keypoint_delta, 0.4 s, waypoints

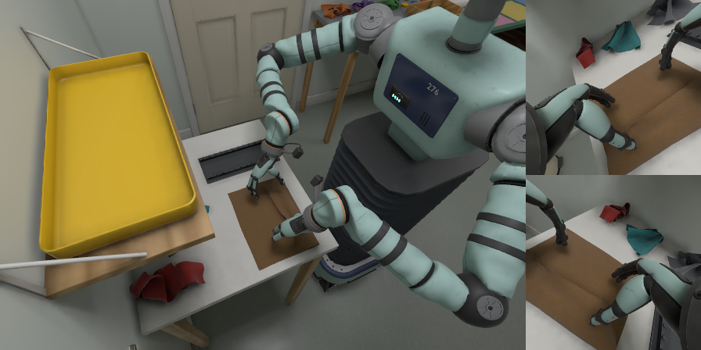R 37 654 434, 32 93 -20, -89 23 -39, 73, tips 12 -4 105, 18 82 105, 3 81 105. L 92 654 310, 7 93 37, 89 -22 40, 72, tips 12 3 105, 18 -82 106, 4 -81 105. Base. Camera 709, 2 80 59, 100 -3 0

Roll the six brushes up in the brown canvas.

R536496507476519489464492484t500500500i500500500m500501500 L529496523473519486470494484t500500500i500500500m500500500 B500500500
